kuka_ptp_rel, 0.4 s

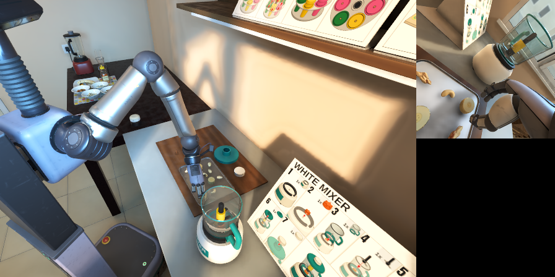R joints 132 14 -32 121 137 31 -30, 253 -417 61, 0 0 -100, -78 -63 0, 37, tips 13 14 104, 20 64 105, 6 64 106, -8 34 55. Torso joints 755. Base. Camera -191 -677 726, 70 35 -62, 44 -90 -1

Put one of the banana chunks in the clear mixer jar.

PTP_REL {A1 -2.92, A2 1.66, A3 0.98, A4 -3.13, A5 -0.33, A6 -0.08, A7 -0.07}
GRIP(41.5)
SET_thumb({thumb_x -0.1, thumb_y -1.2, thumb_z 0.0})
SET_index({index_x 0.0, index_y 3.1, index_z 0.0})
SET_middle({middle_x 0.0, middle_y 3.1, middle_z 0.0})
